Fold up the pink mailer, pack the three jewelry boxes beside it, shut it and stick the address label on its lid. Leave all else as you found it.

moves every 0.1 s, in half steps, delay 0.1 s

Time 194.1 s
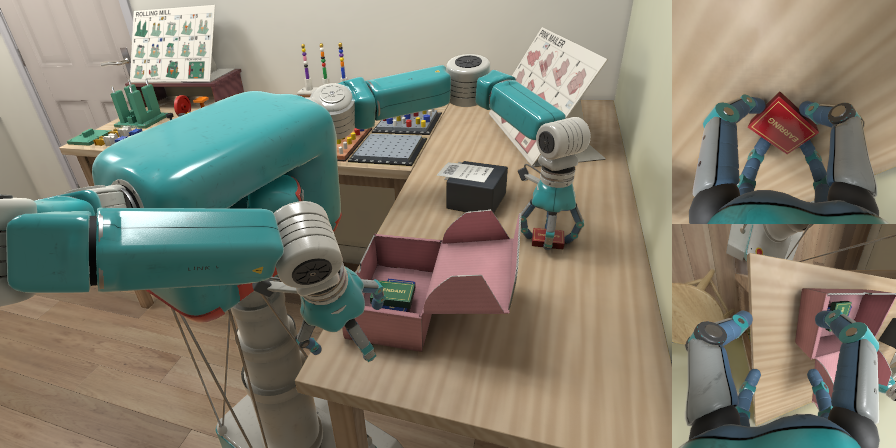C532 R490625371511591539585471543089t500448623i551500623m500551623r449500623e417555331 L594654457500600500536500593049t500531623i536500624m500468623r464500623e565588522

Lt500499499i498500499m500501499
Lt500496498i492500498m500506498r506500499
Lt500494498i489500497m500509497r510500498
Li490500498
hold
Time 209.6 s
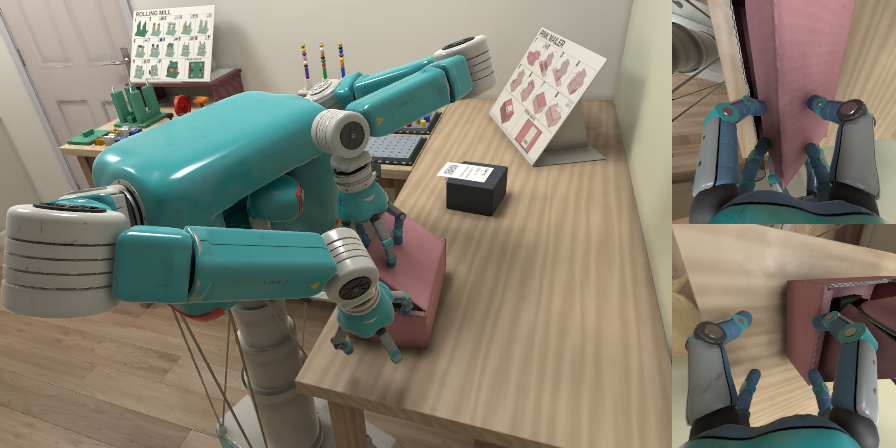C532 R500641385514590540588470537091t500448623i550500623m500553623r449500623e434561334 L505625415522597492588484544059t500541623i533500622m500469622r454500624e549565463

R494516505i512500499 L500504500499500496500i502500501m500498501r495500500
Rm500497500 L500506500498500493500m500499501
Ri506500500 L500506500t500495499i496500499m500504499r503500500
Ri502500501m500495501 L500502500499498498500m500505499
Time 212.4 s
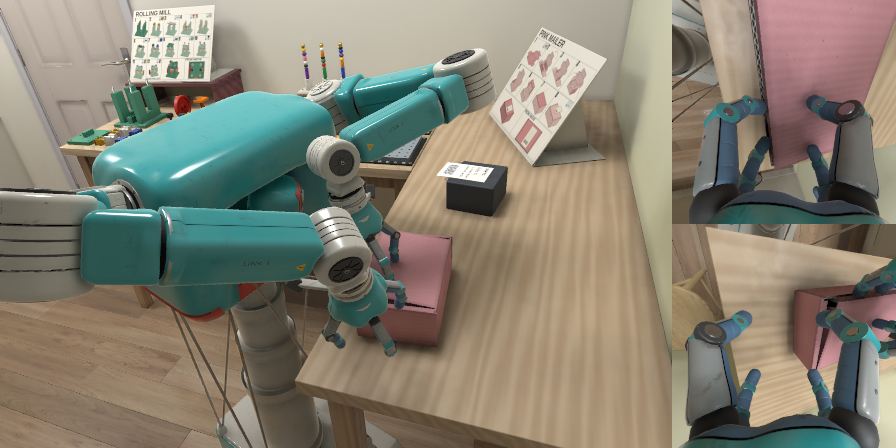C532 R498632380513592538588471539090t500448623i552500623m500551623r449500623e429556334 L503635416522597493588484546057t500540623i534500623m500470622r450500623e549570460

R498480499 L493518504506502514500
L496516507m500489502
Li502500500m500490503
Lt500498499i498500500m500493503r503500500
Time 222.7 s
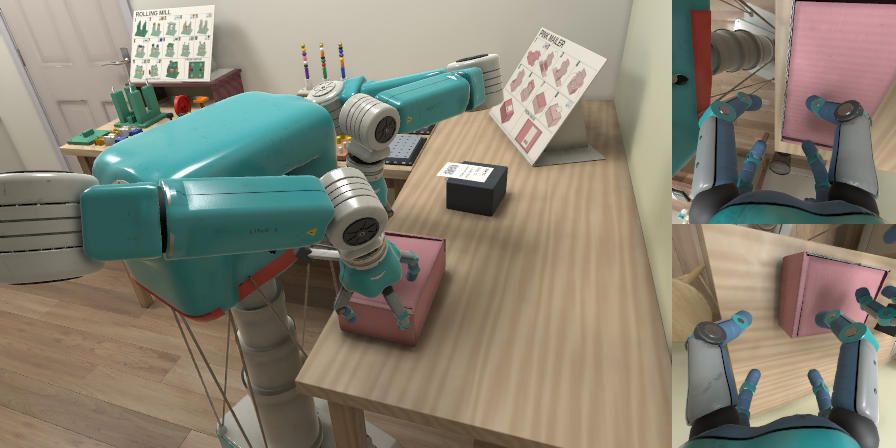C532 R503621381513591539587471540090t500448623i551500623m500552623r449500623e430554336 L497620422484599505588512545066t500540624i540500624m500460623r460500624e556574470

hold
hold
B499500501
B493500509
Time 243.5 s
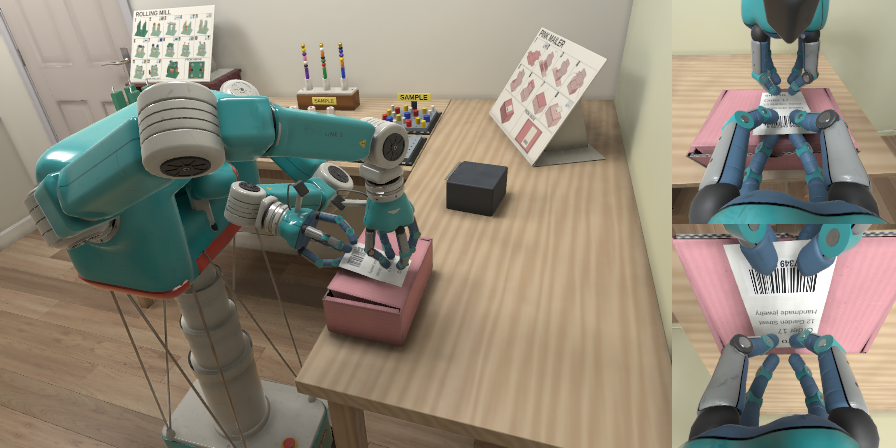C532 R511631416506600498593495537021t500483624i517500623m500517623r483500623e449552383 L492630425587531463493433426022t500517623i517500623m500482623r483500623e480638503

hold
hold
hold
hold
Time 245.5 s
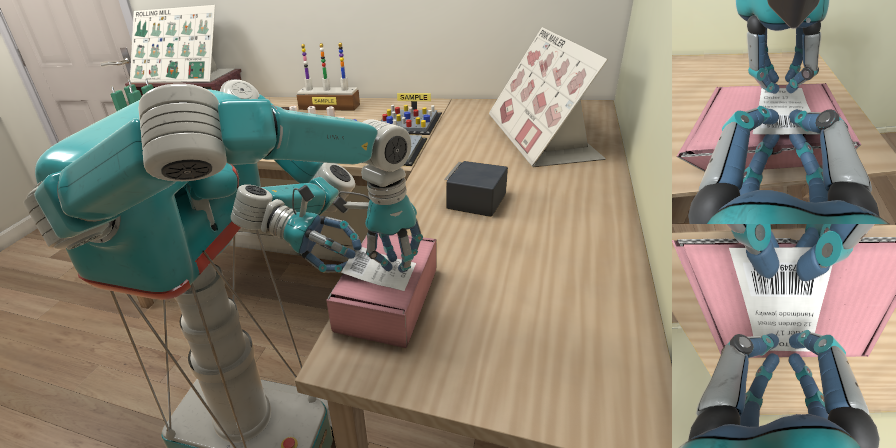C532 R512632415506600498593495537021t500483624i517500623m500517623r483500623e449553383 L493632424586531459489433427021t500517623i517500623m500483623r482500623e481639506

L498480501
L498478499
L502482499m500500499
L505490497
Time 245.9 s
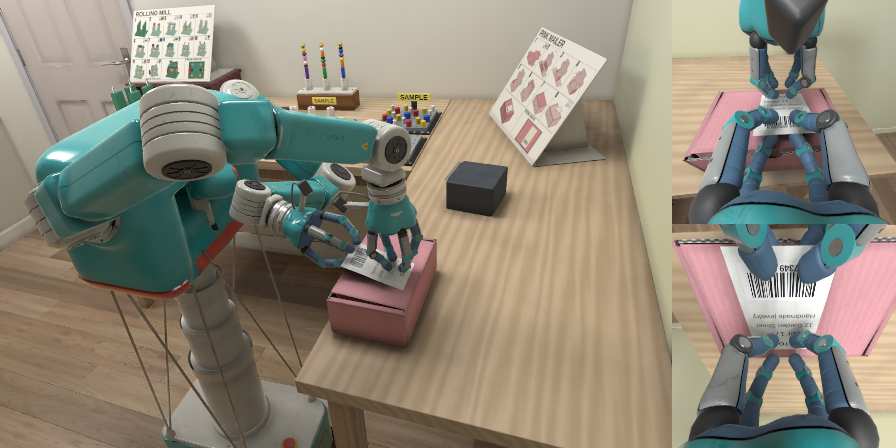C532 R512632415506600498593495537021t500483624i517500623m500517623r483500623e449553383 L493629424586531459489433427022t500517623i517500623m500482624r483500623e481637505

L507498496r499500500
L505506497
L500512500
L498514501
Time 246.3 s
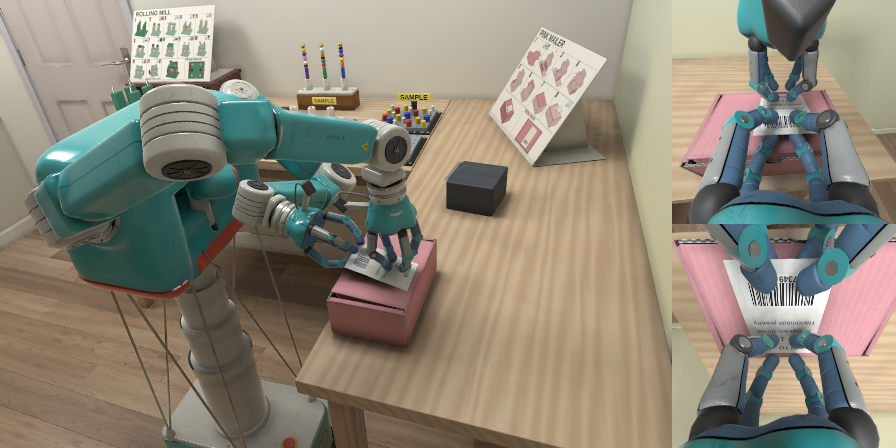C532 R512632415506600498593495537021t500483624i517500623m500517623r483500623e449553383 L495629424586531459489433427022t500517623i517500623m500482623r482500623e482637505

L498512501
L498508501m500500501
hold
hold
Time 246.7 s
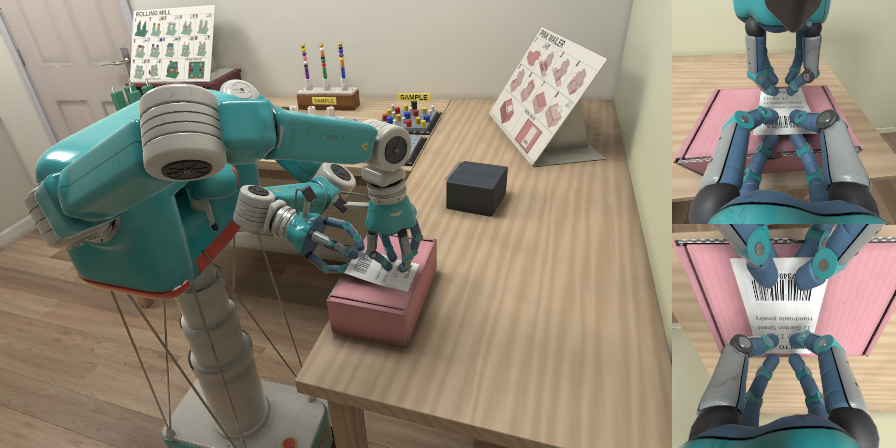C532 R512632415506600498593495537021t500483624i517500623m500517623r483500623e449553383 L495632424586531459489433427022t500517623i517500623m500482623r482500623e481638506

hold
R498508499e503500505
R498520501
R499522502
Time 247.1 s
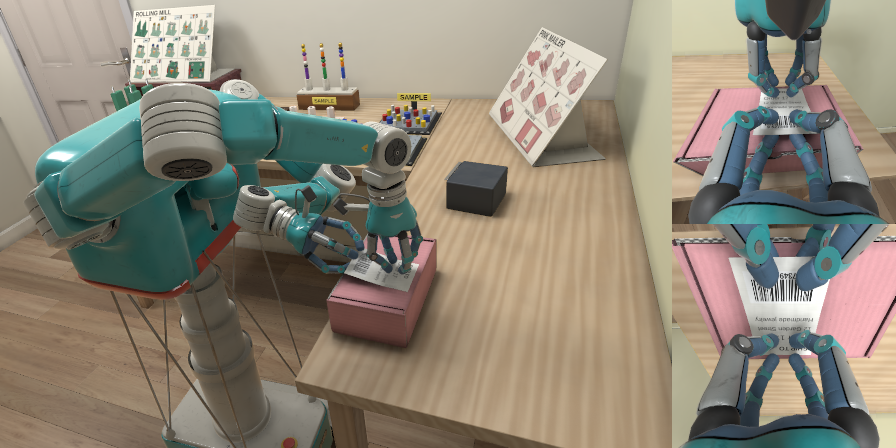C532 R512634415506600498593495537021t500483624i517500623m500517623r483500623e449553383 L495632424586531459489433427022t500517623i517500623m500482623r482500623e481638506

R500520500
R498516499
R498516501
R498518501 Lr501500500
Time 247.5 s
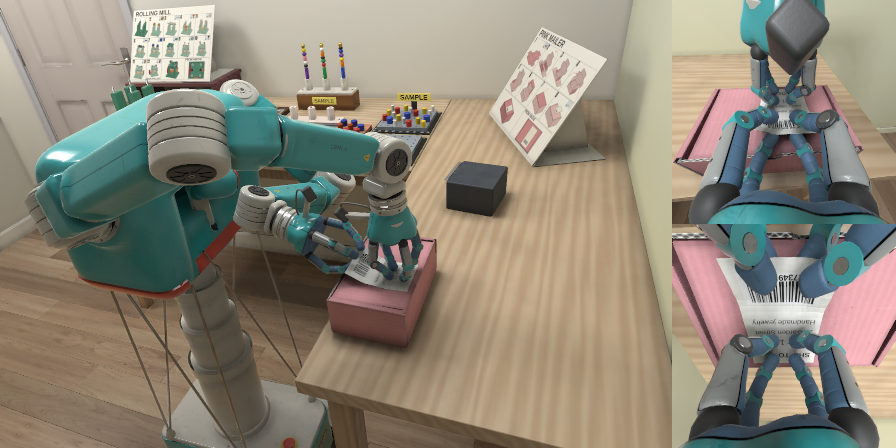C532 R512637415506600498593495537019t500484623i517500623m500517623r483500623e450555383 L495632424586531459489433427022t500517623i517500623m500482624r481500623e481638506

R500520500 Lm500501499
R500520500t500498501
hold
Ri500500501 Lm500502498
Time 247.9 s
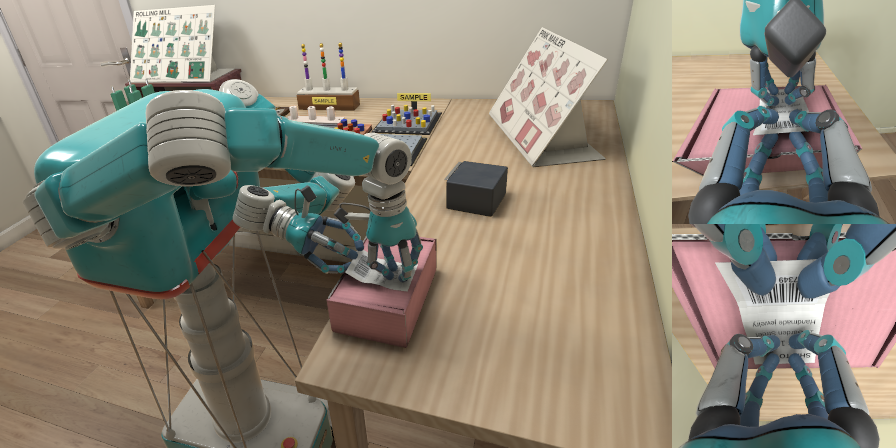C532 R512637415506600498593495537019t500485622i516500622m500517623r483500623e450555383 L494632424586531459489433427023t500517623i517500623m500481624r482500623e481638506

Rt500497502
Lm500501500
L498496499
Ri501500501 L495496503e494506498
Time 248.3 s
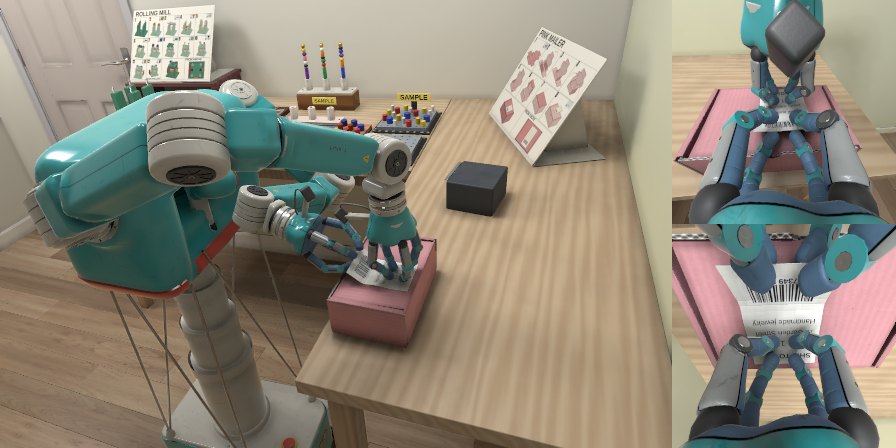C532 R512637415506600498593495537019t500484622i516500623m500517623r483500623e450555383 L494632424586531459489433427022t500517623i517500623m500483623r482500623e481638506

Ri501500502 L493496504
Rt500496503 L493496502
Ri502500502
L500498500
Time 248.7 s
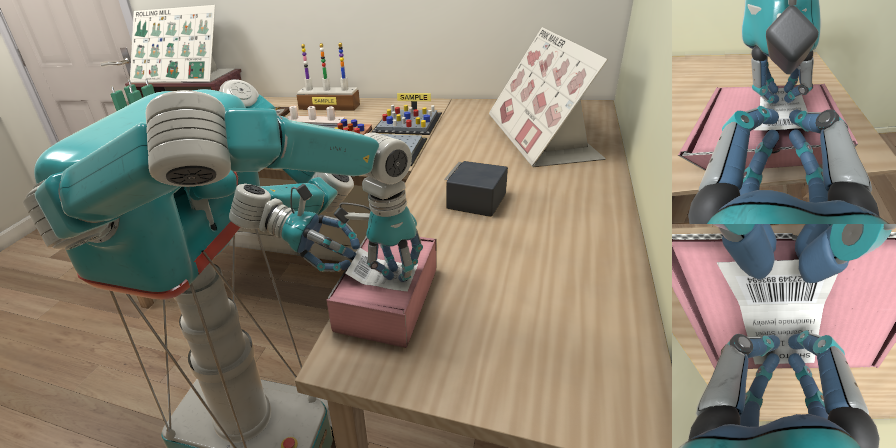C532 R512637415506600498593495538019t500485623i516500623m500517623r483500623e450555383 L492631424586531459489433427022t500517623i517500623m500483623r482500623e481639506

Rt500495502
hold
hold
Rt500495503i503500502
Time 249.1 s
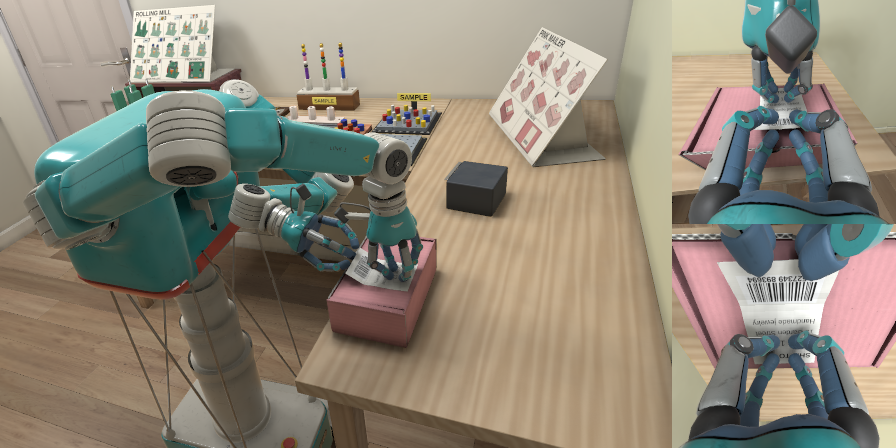C532 R512637415506600498593495538019t500484623i516500623m500517623r483500623e450555383 L492631424586531459489433427021t500517623i517500623m500483623r482500623e481639506

L502500499
Rt500494503 L504500499
Ri504500502
hold
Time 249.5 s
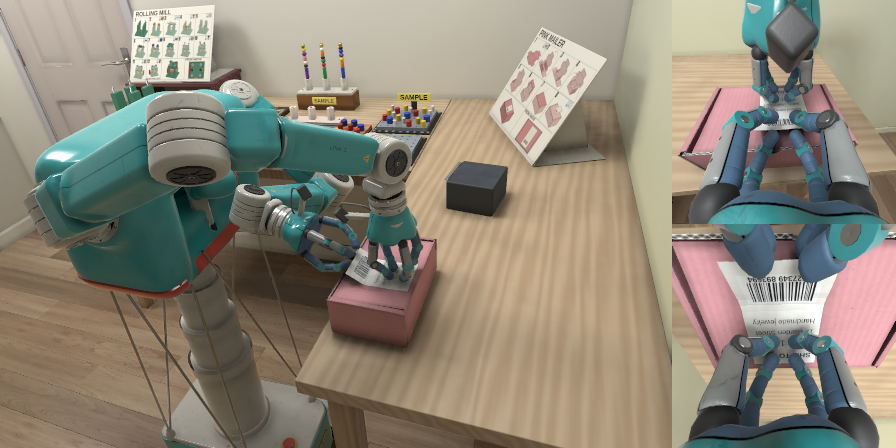C532 R512637415506600498593495537019t500484623i516500623m500517623r483500623e450555383 L493631424586531459489433427021t500517623i517500623m500483623r482500623e481639506

hold
Rt500493503 L491486522500502500500
Ri505500502 L483474547500506500500
L493470565500508500500
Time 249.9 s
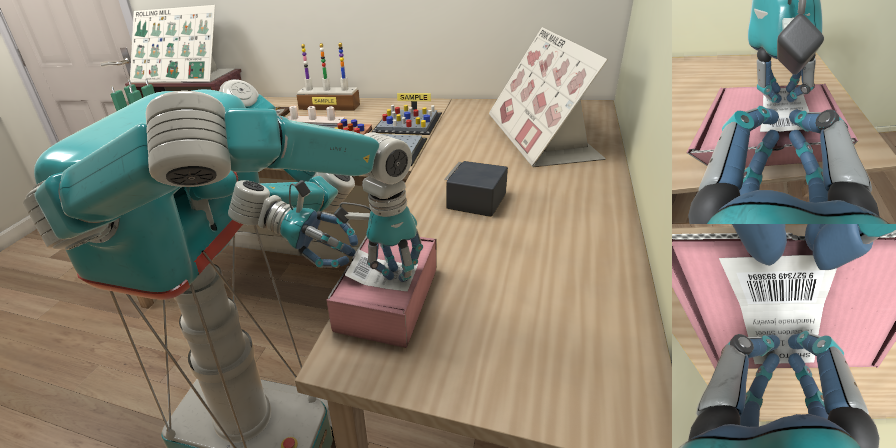C532 R512637415506600498593495537019t500484623i516500623m500517623r483500623e450555383 L491630428585531458488433427021t500517623i517500623m500483623r482500623e481639507

L509474572502510501500
Rt500492503 L520480573502512501500
L526484573500512500500
Ri506500502 L528486573500512500500e540482594
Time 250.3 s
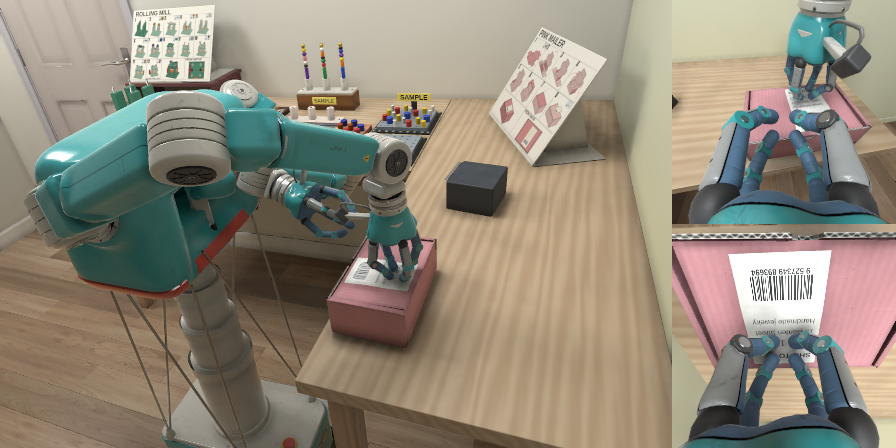C532 R512637415506600498593495537019t500484623i516500623m500517623r483500623e450555383 L493625443581531451482433428021t500517623i517500623m500483623r482500623e487639519

L528488571500512500500e526488598
L525486562500510500500e512498590
Rt500492504i506500502 L520488552500510500500e487520576
L519490541500508500500e451562550
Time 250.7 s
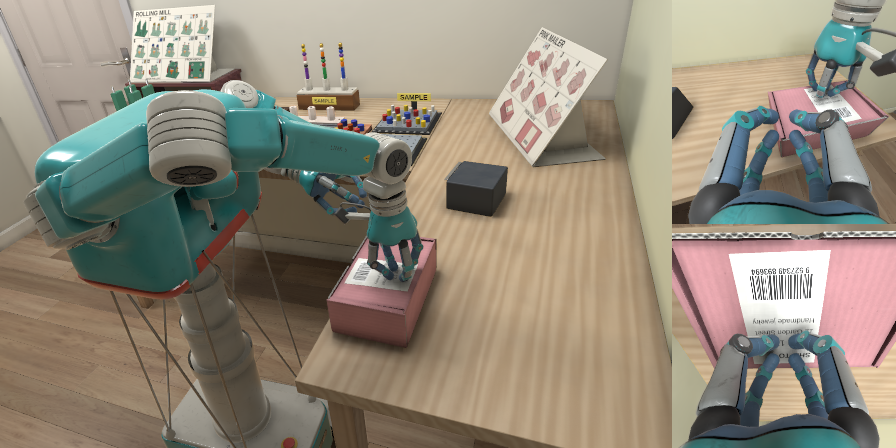C532 R512637415506600498593495537019t500484623i516500623m500517623r483500623e450555383 L498622457577531444476433430021t500517623i517500623m500483623r482500623e493637539

L514496523e452560521
Rt500492504i506500502 L506498506e479526502
Rt500491504
hold
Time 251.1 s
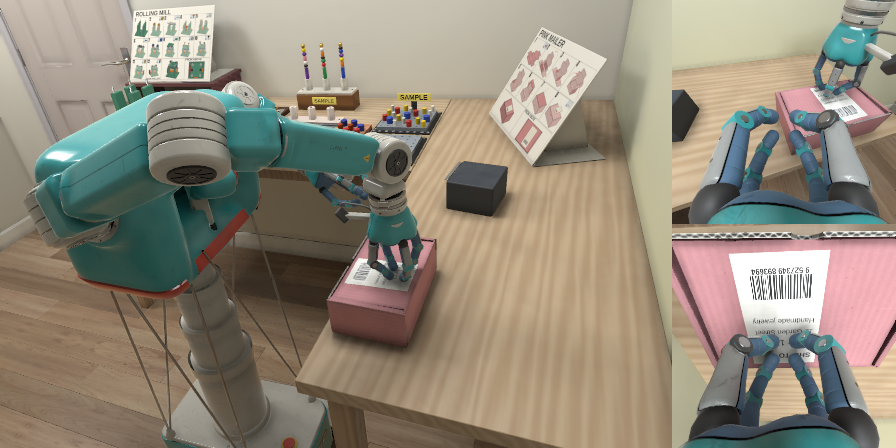C532 R512637415506600498593495537019t500484623i517500623m500517623r483500623e450555383 L500621461575531442474433431021t500517623i517500623m500483623r482500623e486646546

hold
R498504499
R496486499
R494474500i502500501 L500498500
R486470504t500500499i497500499e487476500
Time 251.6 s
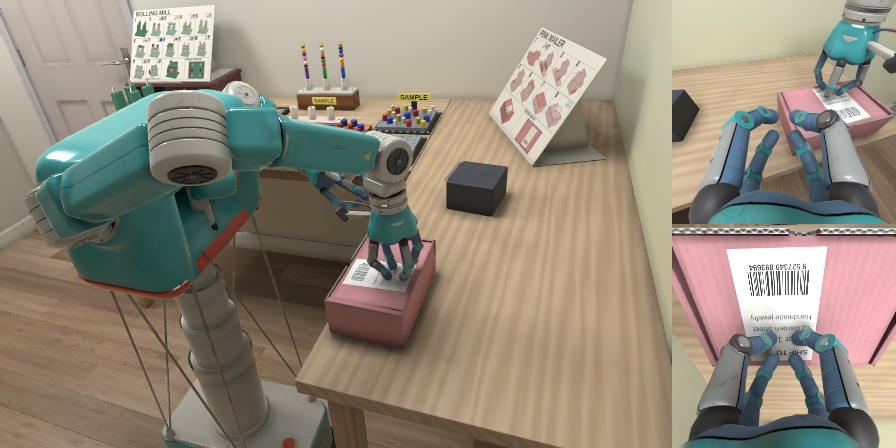C532 R512635415505600498593496537027t500476626i522500625m500517623r483500623e449554383 L501622461575532442474433430021t500517623i517500623m500483623r482500623e486646545

R469480513t500506497i495500499e484472499
R457494518t500507497e482474497
R467510513i497500499
R483520507t500503499
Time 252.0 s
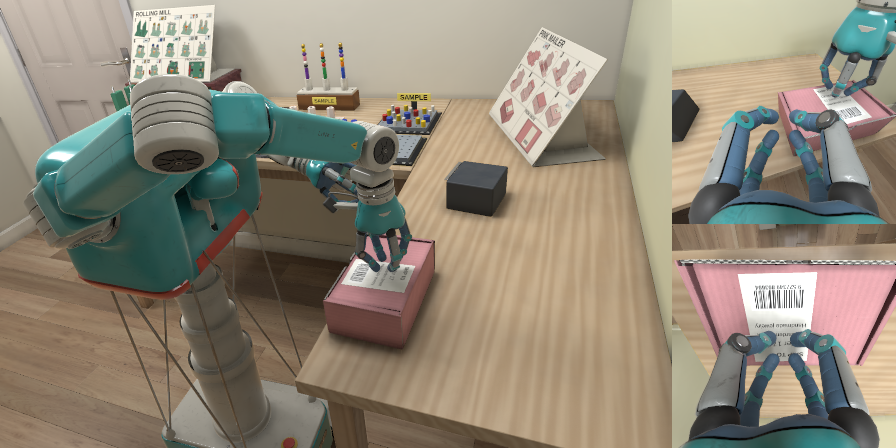C532 R506632417506600498593495537023t500480624i518500624m500517623r483500623e447550382 L501622461575532442474433430021t500517623i517500623m500483623r482500623e486646545

R493526502
R498526501
R498520499
R498518499
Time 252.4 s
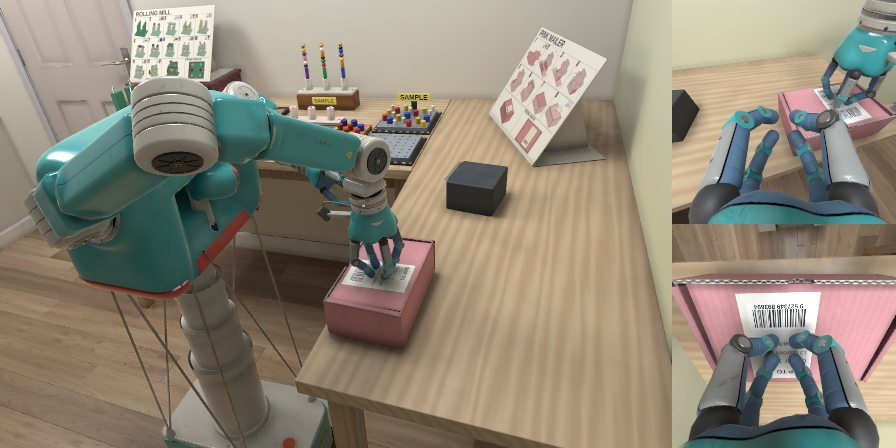C532 R504637418506600498593495537019t500484623i516500623m500517623r483500623e447551382 L500622461575532442474433430021t500517623i517500623m500483623r482500623e486646545

R500520500t500498501i501500501
hold
hold
R498502499i502500501
R498484501t500497502
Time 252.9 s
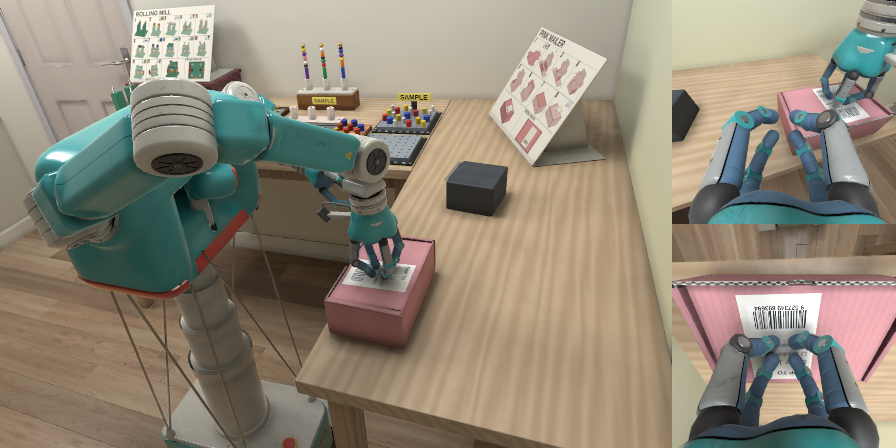C532 R504637418506600498593495537019t500484622i516500622m500517623r483500623e448551382 L500621461575531442474433430021t500517623i517500623m500483623r482500623e486646545

R495470503
R488466507t500499500e487476502
R474480511t500501499i499500500e487476502
R467496513i499500500e487480500
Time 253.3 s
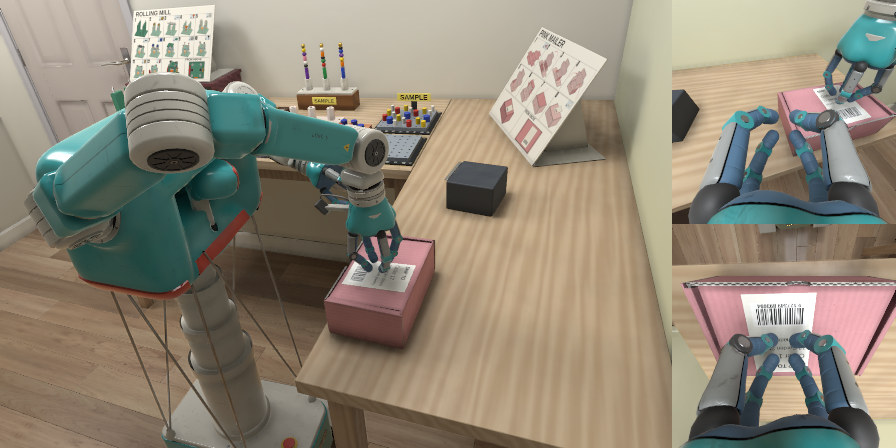C532 R503633419506600498593495537021t500482624i517500623m500517623r483500623e446548382 L500622461575531442474433430021t500517623i517500623m500483623r482500623e486646545

R474512509t500501500
R486520504
R493526502
R498524501
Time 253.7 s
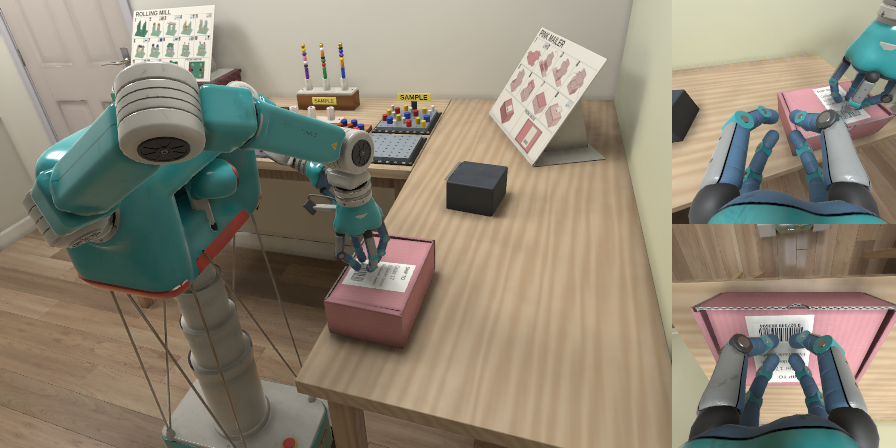C532 R498636420506600498593495537020t500483623i517500623m500517623r483500623e445547382 L500622461575532442474433430021t500517623i517500623m500483623r482500623e486646545

R499518502
R500520500
R500520500i501500500
hold
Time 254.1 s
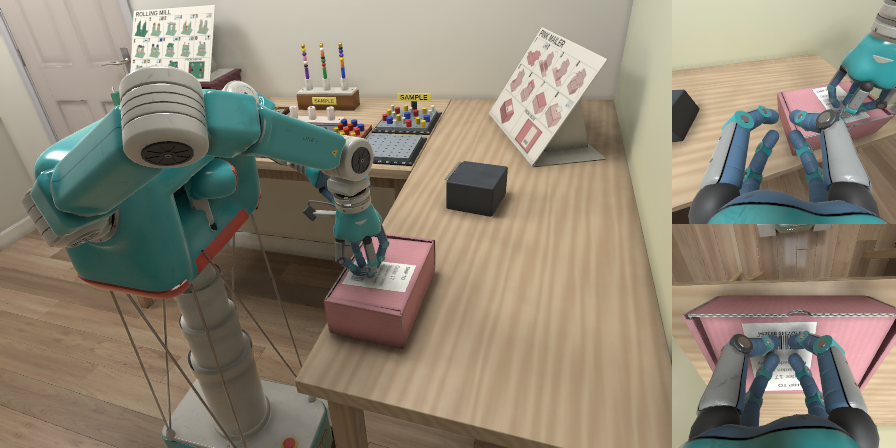C532 R498637421506600498593495537019t500484622i516500623m500517623r483500623e446548382 L500621461575531442474433430021t500517623i517500623m500483623r482500623e486646545

Rt500498501i502500501
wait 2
R500512500t500498502
R498504499i502500502
R498498499r500500501
R500490500t500497502i503500502
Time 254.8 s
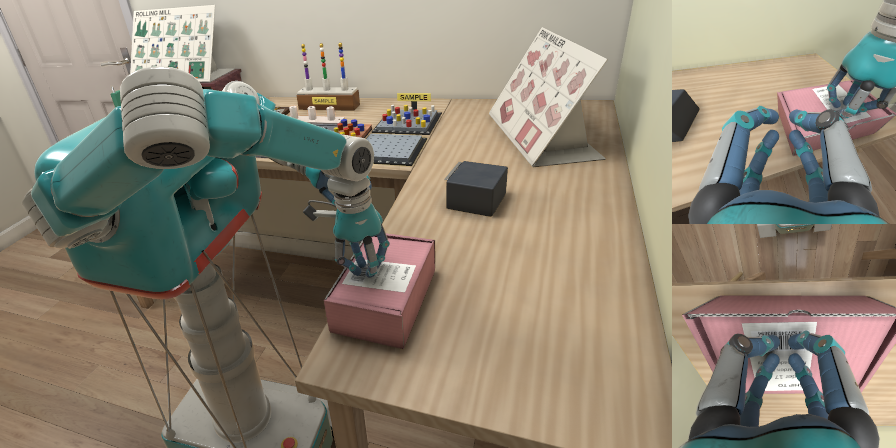C532 R498637421506600498593495538019t500484623i516500623m500517623r483500623e445548382 L500622461575532442474433430021t500517623i517500623m500483623r482500623e486646545

R498480499
R498472499t500499500i501500500
R498464501t500501499i499500499r500500499e489482503
R499460502e486480504
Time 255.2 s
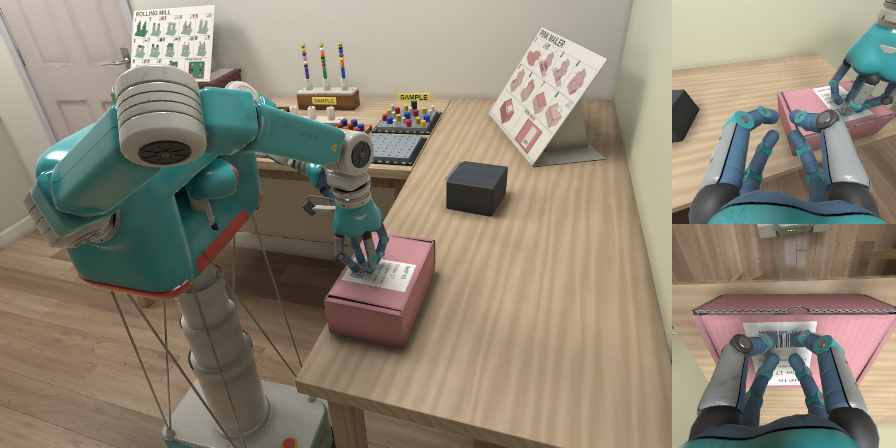C532 R498634420506600498593495537022t500482624i518500624m500517623r483500624e444547381 L500622461575532442474433430021t500517623i517500623m500483623r482500623e486646545

R499470502
R498488499
hold
hold
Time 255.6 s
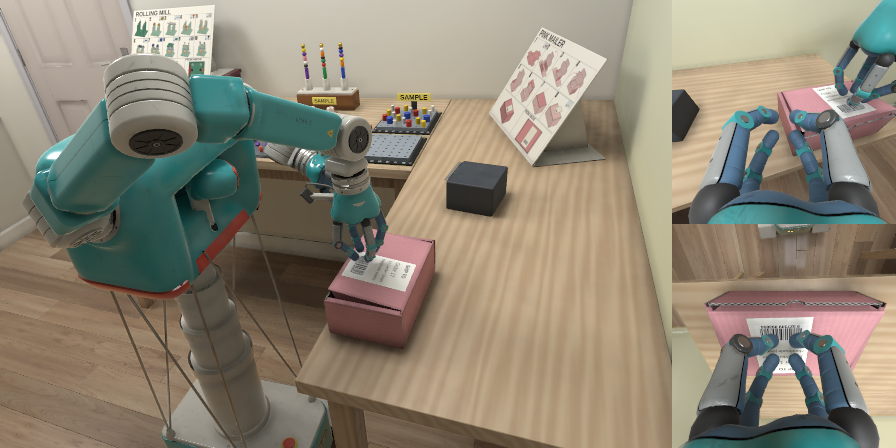C532 R498629421506600498593495537020t500483623i517500623m500517623r483500623e442544382 L500622461575532442474433430021t500517623i517500623m500483623r482500623e486646545

R498514501
R498528499
R500530500
R500526500
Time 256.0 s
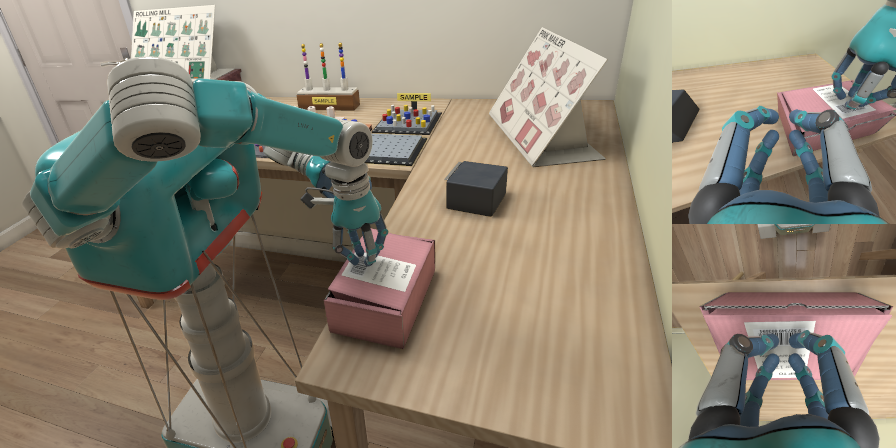C532 R498632420506600498593495537020t500483623i517500623m500517623r483500623e443545382 L500622461575532442474433430021t500517623i517500623m500483623r482500623e486646545

R498522501
R498520501
R498516501
R496514501
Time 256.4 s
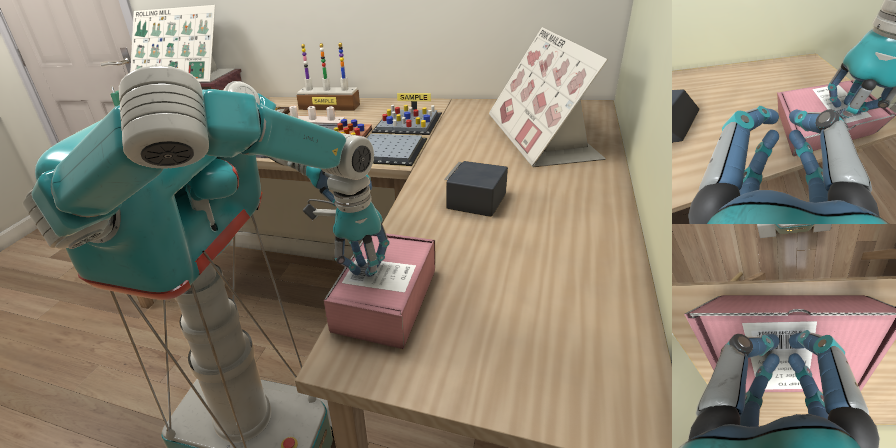C532 R498637421506600498593495537020t500484623i517500623m500517623r483500623e445548382 L500622461575532442474433430021t500517623i517500623m500483623r482500623e486646545

R496514501
R493514502
hold
hold
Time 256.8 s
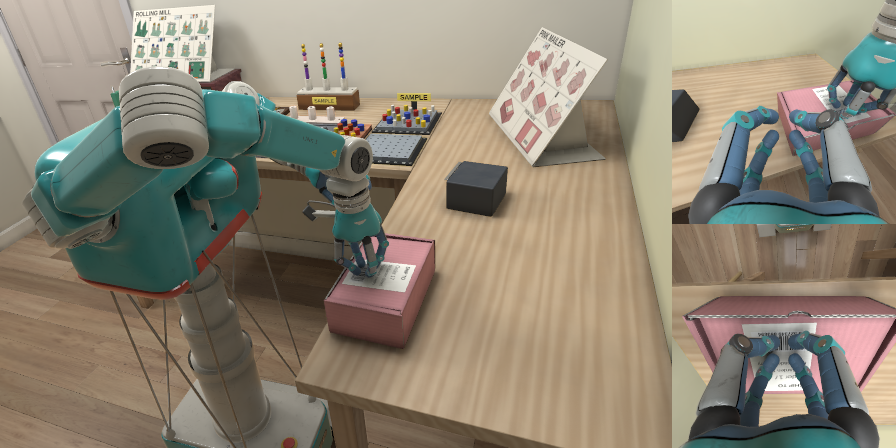C532 R498637421506600498593495537018t500485622i515500622m500517623r483500623e445548382 L500622461575531442474433430021t500517623i517500623m500483623r482500623e486646545

Rt500497502r500500501
Ri503500502
hold
R496510501t500496502
R496506501i504500502
R496504501t500496503
R496500501t500495503
R496498501
R496498501i504500501
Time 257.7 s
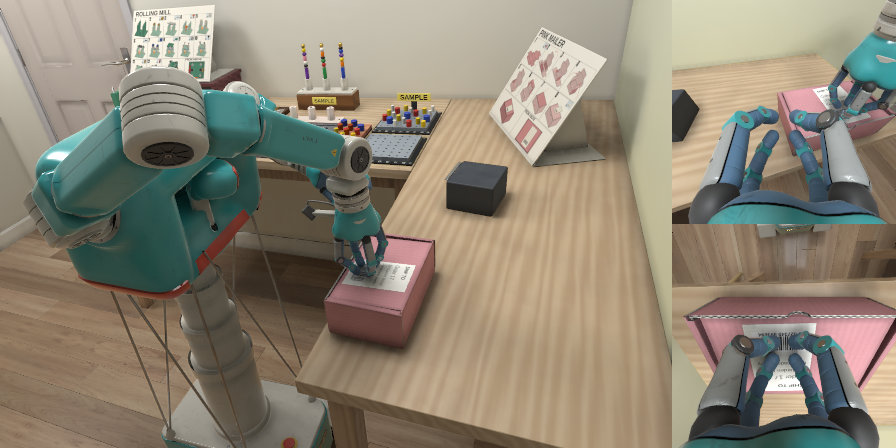C532 R498637421506600498593495537019t500484623i517500623m500517623r483500624e445548382 L500622461575532442474433430021t500517623i517500623m500483623r482500623e486646545

R496496499i502500501
Rt500496501i501500500e499494504
R498494499i499500500
R498490501t500498500i498500499
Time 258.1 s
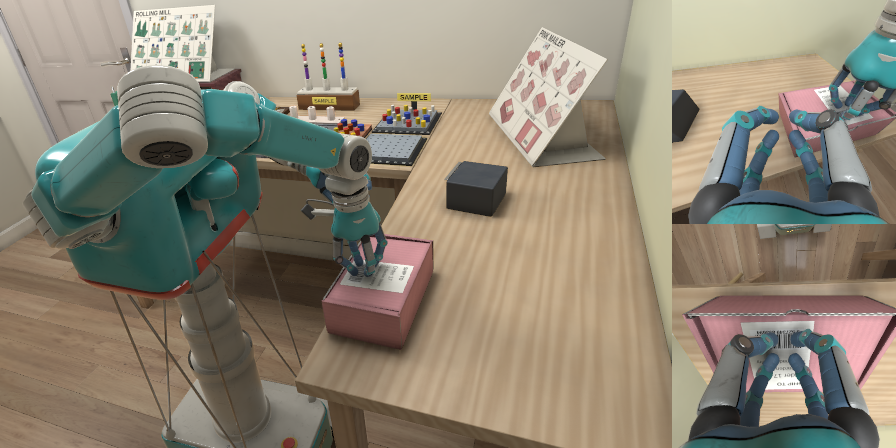C532 R497637421506600498593495537022t500482625i519500624m500517623r483500624e445547382 L500622461575532442474433430021t500517623i517500623m500483623r482500623e486646545

R499486502t500501499i498500499
R499484502t500503498
hold
R498494499
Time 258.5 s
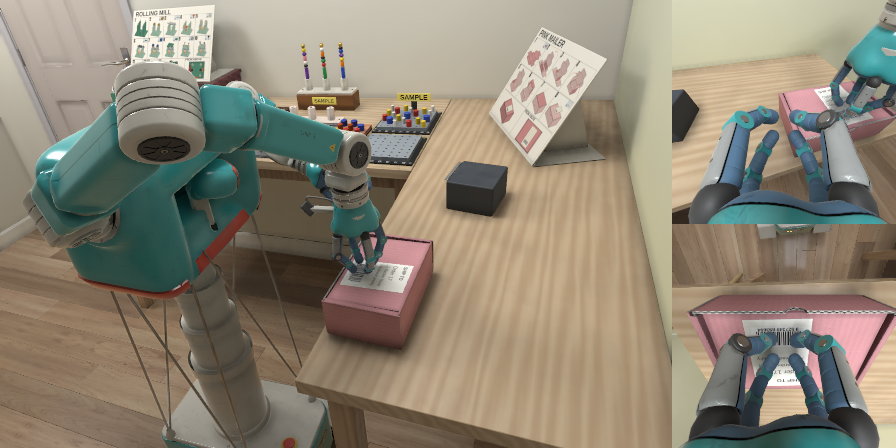C532 R497635421506600498593495537022t500481624i517500623m500517623r483500624e444546382 L500622461575532442474433430021t500517623i517500623m500483623r482500623e486646545

Rt500501500
hold
R498492501t500496500i504500500m500505500r496500499 Lt500504500i504500500m500496500r496500500
R495464496t500487500i512500500m500513500r487500500 Lt500512500i512500500m500488500r489500500
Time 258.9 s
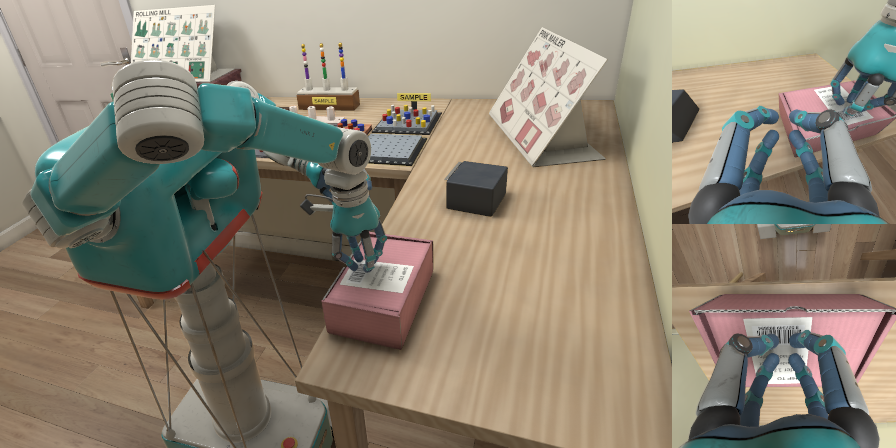C532 R497634421506600498593495537020t500483623i517500623m500517623r483500624e444546382 L501622461575532442474433430021t500517623i517500623m500483623r482500623e486646545

R487434488t500480500i521500500m500521500r479500500 Lr489500500
R473426473t500482500i519500500m500519500r481500500e454464473
R460434459e444464464
R455440449e440470457
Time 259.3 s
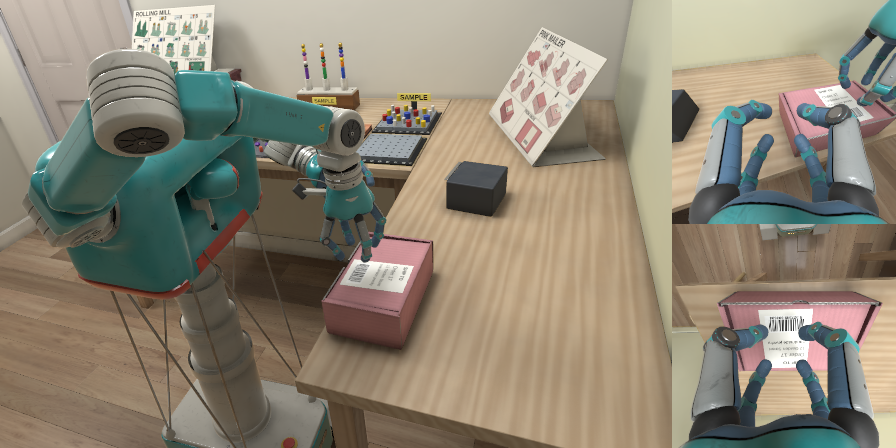C532 R495624418506600498593495537054t500465623i533500623m500533623r467500624e438541378 L501622461575532442474433430043t500528623i528500623m500472623r473500623e486646545

R456442447
R453442448
R456444453
R473464471
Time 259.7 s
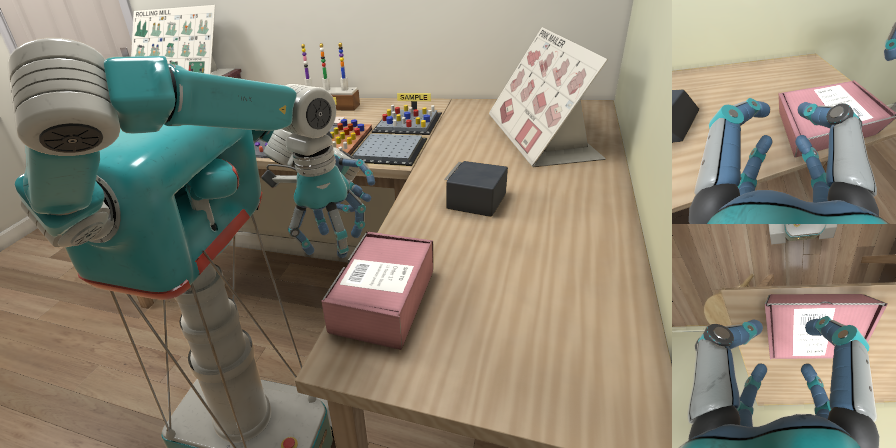C532 R485611407506600498593495537065t500461623i539500623m500539623r461500623e424535368 L500622461575532442474433430045t500529623i529500623m500471623r471500623e486646545

R490486491
hold
hold
hold
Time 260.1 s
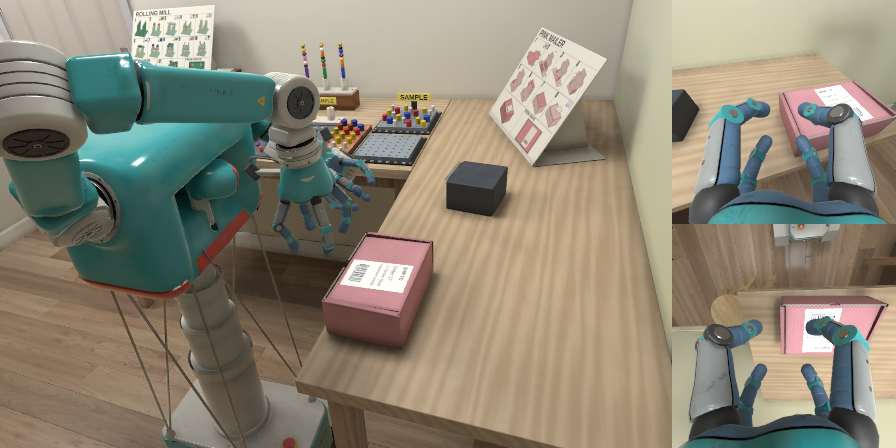C532 R482607403506600498593495537065t500461623i539500623m500539623r461500623e420534365 L501622461575532442474433430045t500529623i529500623m500471623r471500623e486646545

hold
B496500500
B483500500
B469500500
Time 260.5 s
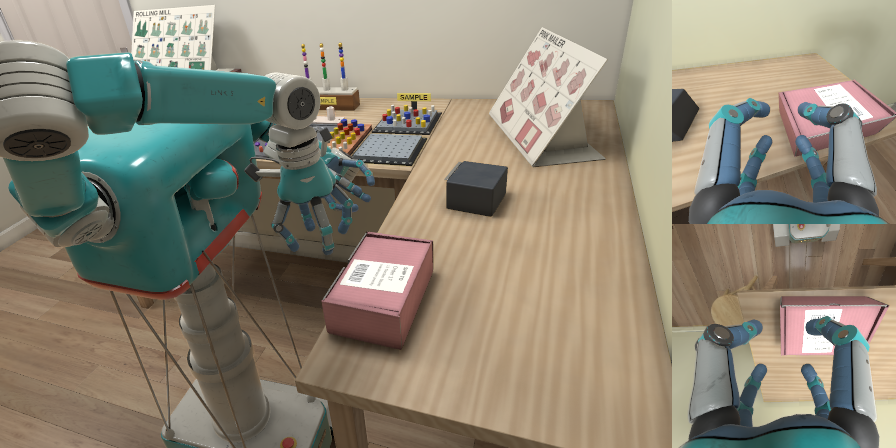C532 R480608403505600498593496537065t500461623i539500623m500539623r461500623e417535366 L499622462575532442475433430045t500529623i529500623m500471623r471500623e483646546

B460500500
B460500500
B469500500
B484500500
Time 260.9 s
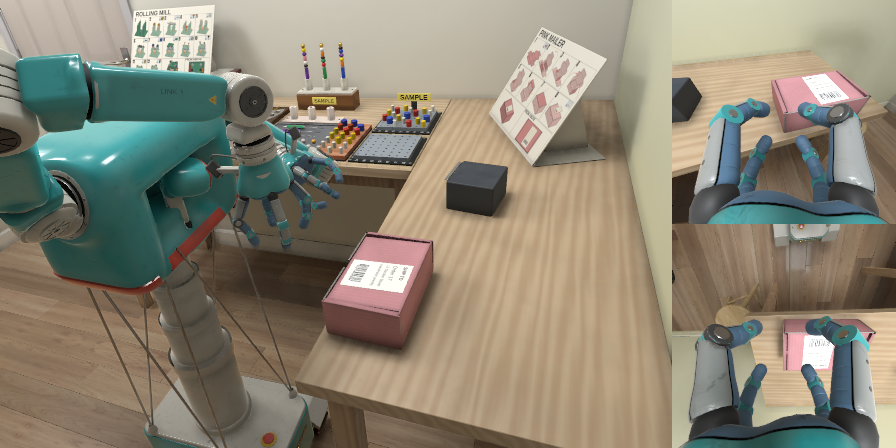C532 R464607409506600498593495537065t500461623i539500623m500539623r461500623e404534370 L483621467575531442474433431045t500529623i529500623m500471623r471500623e471646550

hold
L504500499500500500500
L500498500
hold
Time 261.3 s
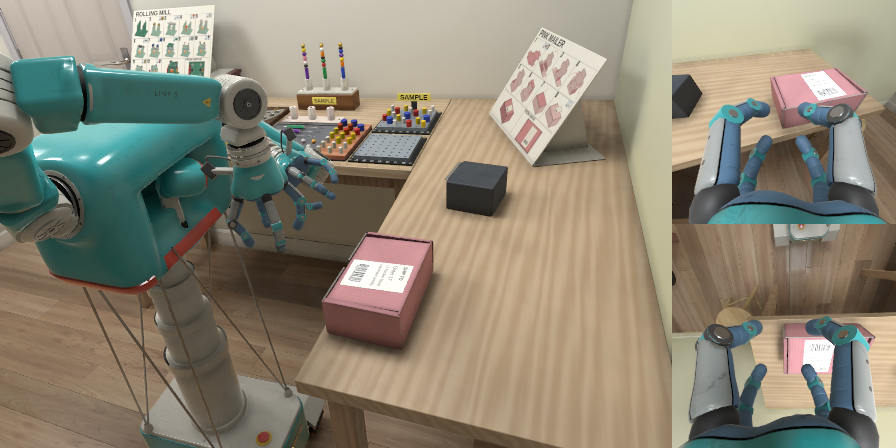C532 R463607409506600498593495537065t500461623i539500623m500539623r461500623e401535372 L482622467575531442474433430045t500529623i529500623m500471623r471500623e467646552

hold
hold
hold
hold
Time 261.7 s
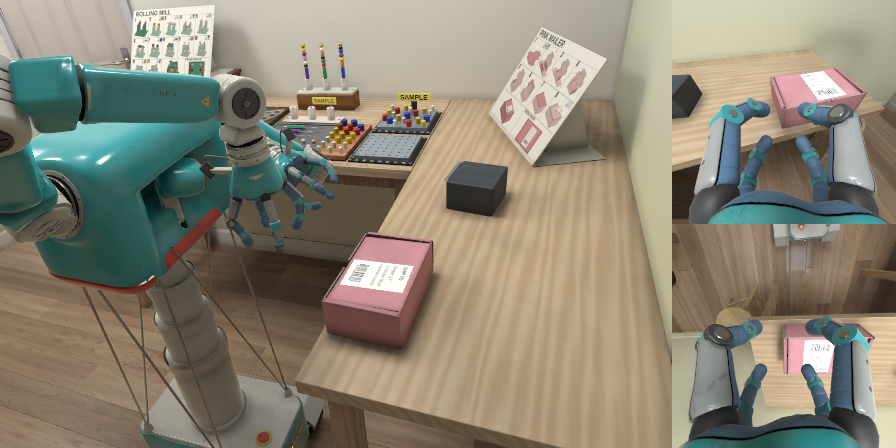C532 R463607409506600498593495537065t500461623i539500623m500539623r461500623e401534372 L482622467575531442474433431045t500529623i529500623m500471623r471500623e467646552

hold
hold
hold
hold
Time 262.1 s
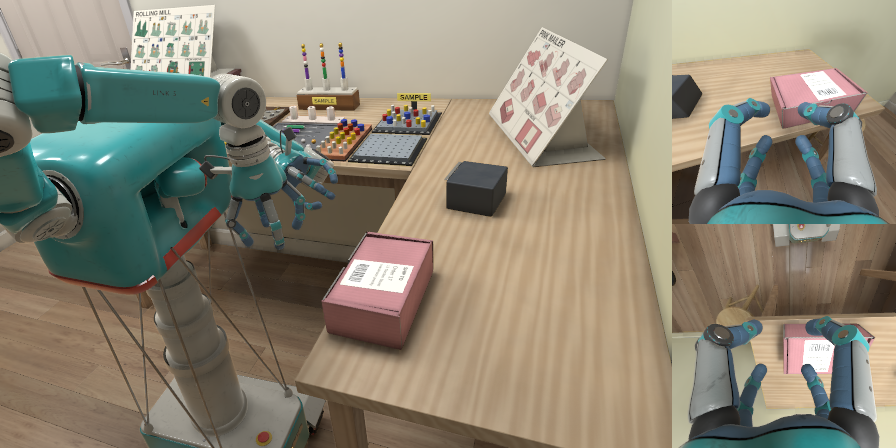C532 R463607409506600498593495537065t500461623i539500623m500539623r461500623e401534372 L482622467575531442474433431045t500529623i529500623m500471623r471500623e467646552

hold
hold
hold
hold
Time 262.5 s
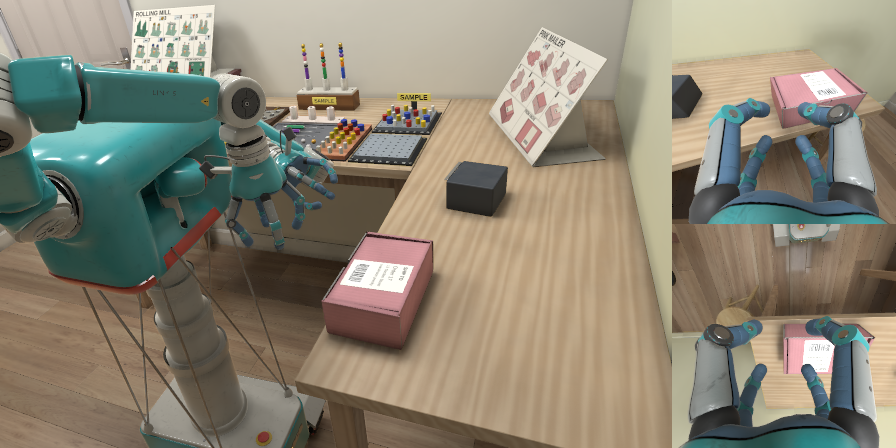C532 R463607409506600498593495537065t500461623i539500623m500539623r461500623e401534372 L482622467575531442474433431045t500529623i529500623m500471623r471500623e467646552

done
